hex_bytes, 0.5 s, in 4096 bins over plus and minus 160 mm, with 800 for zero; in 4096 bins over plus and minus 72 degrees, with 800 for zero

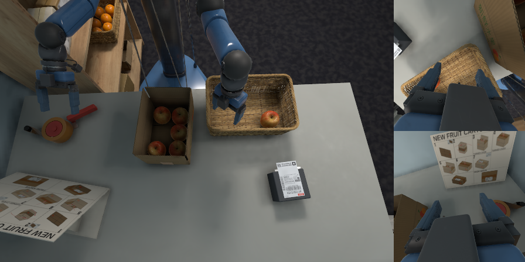R -473 614 273, -9 57 -82, -99 0 11, 94. L 86 680 280, -2 98 -19, -74 12 66, 85. Base. Camera 879, -3 95 30, 100 3 0

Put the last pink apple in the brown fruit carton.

80080080080080080000022C4319F27E97CB7CF19C800800800
